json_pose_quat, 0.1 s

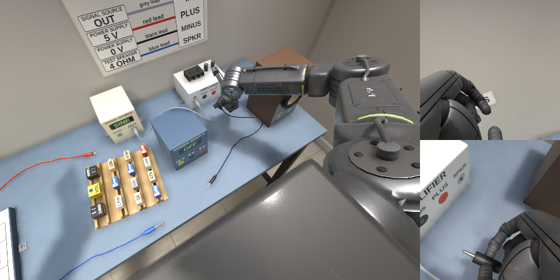R 538 -344 876, 31 47 -82, 9 -88 -47, 1, tips 15 28 91, 17 46 92, 6 38 53, -9 36 47, -18 35 42. L 476 290 1108, 54 -31 -78, -84 -21 -50, 8, tips 14 -25 90, 14 -55 92, 5 -36 62, -8 -34 56, -18 -33 50. Base. Head -32 57. Camera 112 -37 1466, 45 -29 -84, -53 -85 0
{"right": {"position": [0.538, -0.344, 0.876], "rotation": [0.248, -0.955, -0.006, -0.166], "gripper": 0.001, "thumb": [0.015, 0.028, 0.091], "index": [0.017, 0.046, 0.092], "middle": [0.006, 0.038, 0.053], "ring": [-0.009, 0.036, 0.047], "little": [-0.018, 0.035, 0.042]}, "left": {"position": [0.476, 0.290, 1.108], "rotation": [0.065, -0.707, 0.624, -0.326], "gripper": 0.008, "thumb": [0.014, -0.025, 0.090], "index": [0.014, -0.055, 0.092], "middle": [0.005, -0.036, 0.062], "ring": [-0.008, -0.034, 0.056], "little": [-0.018, -0.033, 0.050]}, "base": [0.000, 0.000, 0.000], "head": [-0.561, 1.003]}

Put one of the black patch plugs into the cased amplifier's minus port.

{"right": {"position": [0.541, -0.344, 0.854], "rotation": [0.240, -0.957, 0.036, -0.160], "gripper": 0.000, "thumb": [0.017, 0.039, 0.086], "index": [0.018, 0.035, 0.084], "ring": [-0.009, 0.035, 0.048]}, "left": {"position": [0.475, 0.290, 1.108], "rotation": [0.066, -0.707, 0.624, -0.327], "gripper": 0.009, "thumb": [0.014, -0.024, 0.090], "index": [0.015, -0.055, 0.092], "middle": [0.005, -0.037, 0.062], "little": [-0.017, -0.033, 0.049]}}
